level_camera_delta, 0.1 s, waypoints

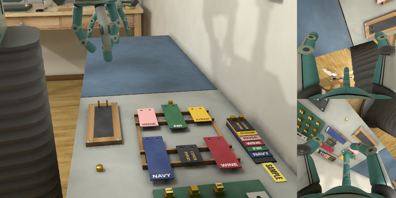R -103 169 666, 4 100 5, -32 -3 95, 56, tips 0 -68 147, 17 10 147, -17 10 147. L -134 244 1124, 0 100 0, 31 0 -95, 142, tips 0 82 147, 71 -41 147, -71 -41 147. Base. Camera 1295, 0 40 91, 100 1 0

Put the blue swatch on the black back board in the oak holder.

R503521457502499499499t500500500i500500501m499500501 L500500500500500500500 B500500500
